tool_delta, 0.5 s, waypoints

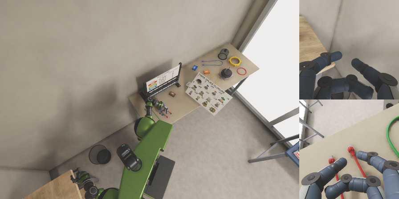R 97 1659 653, 50 69 -52, -86 33 -38, 0, tips 0 -13 146, 12 21 146, -12 -22 97. L -650 1347 42, -88 39 28, 18 -27 94, 0, tips 0 13 145, 12 -21 147, -12 21 97. Base. Camera 2552, -4 89 45, 100 5 0

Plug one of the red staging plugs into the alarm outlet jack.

R496505543500500500501t500501500i500500500m500500499 L500499500t500500500i500500501m500500500
